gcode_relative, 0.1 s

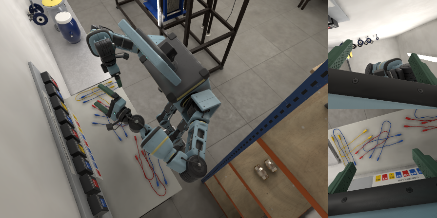R 349 -108 1285, 0 0 -100, 0 100 0, 110. L 465 36 1392, 40 -89 22, -43 3 90, 110. Base. Camera 452 580 2128, -24 -41 -88, -86 51 -1

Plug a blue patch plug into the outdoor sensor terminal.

T2 G91 G1 X7.9 Y8.1 Z-6.3 A-3.7 B10.0 C2.0 S110.0
